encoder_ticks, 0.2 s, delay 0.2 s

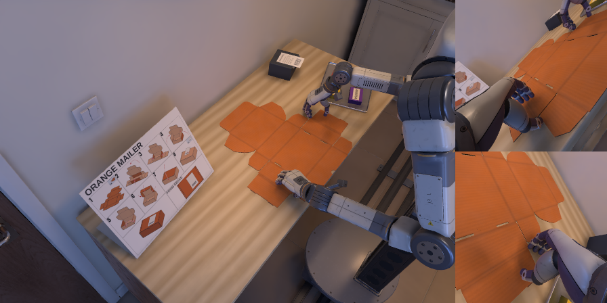R joints 0 13 -18 93 18 -67 -13, 431 -165 22, -22 -12 -97, 84 48 -25, 47, tips 15 16 124, 22 77 125, 4 78 125, -12 78 122, -27 81 109. L joints -37 16 -1 105 53 -20 -48, 314 221 24, 26 -10 -96, -89 37 -27, 48, tips 17 -15 125, 21 -77 125, 4 -78 125, -12 -78 122, -27 -80 109. Torso joints 936. Base. Camera 54 896 1103, 40 -48 -78, -77 -64 0
2048,2199,1847,3102,2250,1287,1900,47,15,16,124,22,77,125,4,78,125,-12,78,122,-27,81,109,1630,2228,2033,3246,2645,1816,1497,48,17,-15,125,21,-77,125,4,-78,125,-12,-78,122,-27,-80,109,936,0,0,2048

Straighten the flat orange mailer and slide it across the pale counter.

2064,2205,1852,3088,2263,1282,1891,49,15,15,124,22,80,126,4,78,125,-12,78,122,-27,81,109,1631,2214,2077,3303,2588,1723,1554,50,16,-14,124,21,-77,125,4,-78,125,-12,-78,122,-27,-80,109,936,0,0,2048
